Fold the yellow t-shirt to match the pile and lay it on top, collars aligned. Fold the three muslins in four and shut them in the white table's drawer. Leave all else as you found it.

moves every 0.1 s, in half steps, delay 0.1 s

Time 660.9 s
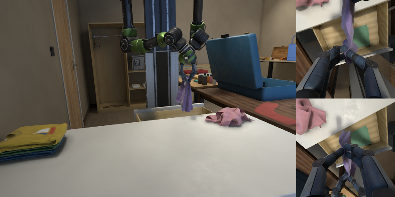C514 R552540498502600509401500514000t500489645i512504646m488504646e470489557 L557540528497599488401499516000t500509645i512497647m488497646e589476615

B484511573
B484512572
B485511568
B487510561
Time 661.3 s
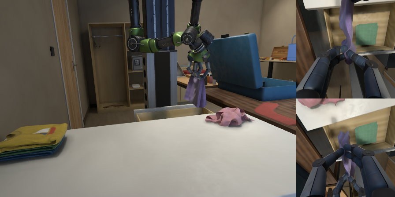C514 R573540514499600509400500493000t500489645i512503646m488504647e481489553 L572540545500599488400500494000t500509645i512497647m488497646e585475636

B489508552
B492506540
B495504525
B498502511
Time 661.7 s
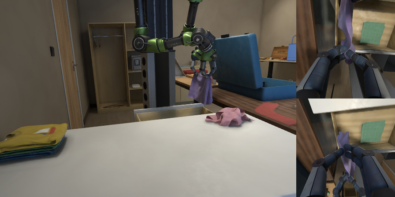C514 R585540527498600509402500478000t500489645i512503646m488504647e489489552 L579540557502599488402500480000t500509645i512497647m488497646e579475650

hold
hold
hold
hold
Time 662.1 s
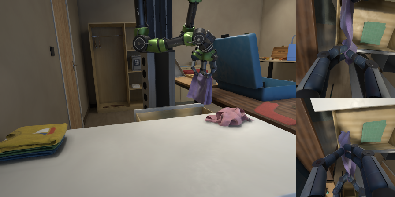C514 R586540527498600509403500477000t500489645i512504646m488504647e490489552 L580540557502599488402500479000t500509645i512497647m488497646e578475652

hold
hold
hold
hold
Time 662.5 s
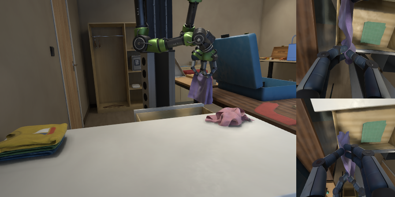C514 R586540527498600509403500477000t500489645i512503646m488504647e490489552 L580540557502599488402500479000t500509645i512497647m488497646e578475652

hold
hold
hold
hold
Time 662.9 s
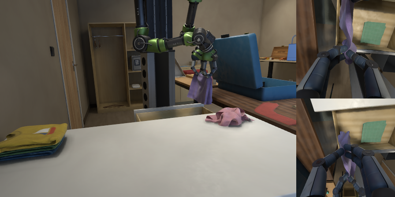C514 R586540527498600509403500477000t500489645i512504646m488504647e490489552 L580540557502599488402500479000t500509645i512497647m488497646e578475652

hold
hold
hold
hold
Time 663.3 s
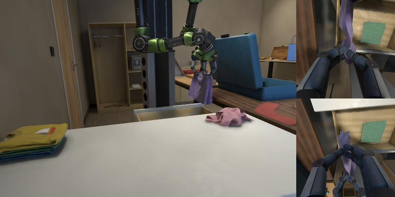C514 R586540527498600509403500477000t500489645i512503646m488504647e490489552 L580540557502599488402500479000t500509645i512497647m488497646e578475652

hold
R499500502
R499508502e500510500 L499508502e500510500
R497522501e500522500 L499522502e500522500
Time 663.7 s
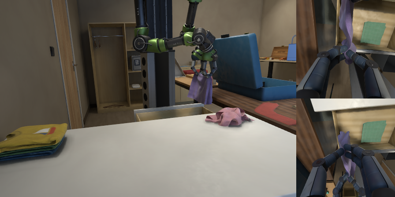C514 R586540527498600509403500477000t500489645i512504646m488504647e490489552 L580540557502599488402500479000t500509645i512497647m488497646e578475652

R498538499e500538500 L499538502e500538500
R498550499e500546500 L498550499e500546500
R500560500e500550500 L498560499e501550498
R500556500e500550500 L498556499e500550500
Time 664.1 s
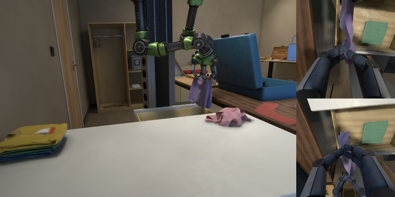C514 R585548527498600509403500477000t500489645i512504646m488504647e490495552 L580548557502599488402500479000t500509645i512497647m488497646e578481651

R500552500e500550500 L499552502e500550500
R500550500e500550500 L499550502e500550500
R500550500e500550500 L499550502e500550500
R498548499e500550500 L497550501e500550500
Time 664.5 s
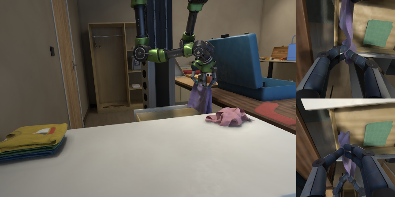C514 R586558527498600509403500477000t500489645i512504646m488504647e490504552 L580557557502599488402500479000t500509645i512497647m488497646e578490651

R498546499e500550500 L497548501e500550500
R497548501e500550500 L497548501e500550500
R499550502e500550500 L499548502e500550500
R500548500e500550500 L499548502e500550500
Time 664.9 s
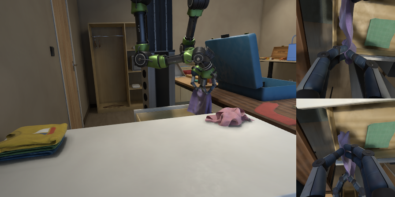C514 R585566527498600509403500477000t500489645i512504646m488504647e490513552 L580566557502599488402500479000t500509645i512497647m488497646e578499651

R500546500e500550500 L499546502e499550502
R500536500e500550500 L500538500e499550502
R500524500e500538500 L499524502e499536502
hold
